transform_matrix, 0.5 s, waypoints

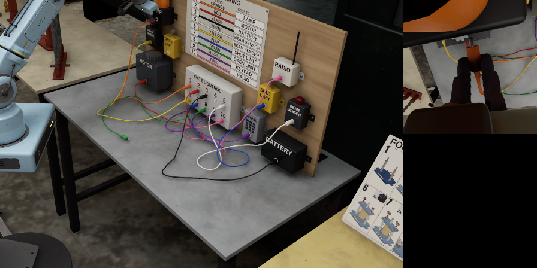R 515 532 339, 32 25 -91, 62 -79 0, 12. Base. Camera 623 -1336 1004, 6 84 -55, 100 -4 5
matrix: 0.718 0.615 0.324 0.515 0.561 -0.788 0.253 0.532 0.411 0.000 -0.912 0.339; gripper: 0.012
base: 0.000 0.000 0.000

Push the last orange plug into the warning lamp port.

matrix: 0.718 0.616 0.325 0.526 0.561 -0.788 0.254 0.543 0.412 0.000 -0.911 0.339; gripper: 0.000
